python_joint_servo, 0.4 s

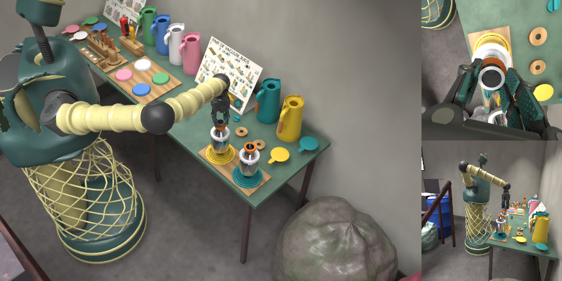R joints 119 36 51 102 -70 -67 -41, 759 -164 268, 0 0 -100, 100 8 0, 41. Torso joints 697. Base. Camera 471 -1505 1665, 12 65 -75, 98 -19 -1
arm.servo_j([2.079, 0.621, 0.897, 1.773, -1.217, -1.162, -0.713])
arm.gripper.move(0.041)
torso.move(0.697)
base.move(0.000, 0.000, 0.000)

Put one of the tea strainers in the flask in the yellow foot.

arm.servo_j([2.066, 0.618, 0.883, 1.775, -1.231, -1.137, -0.709])
arm.gripper.move(0.001)
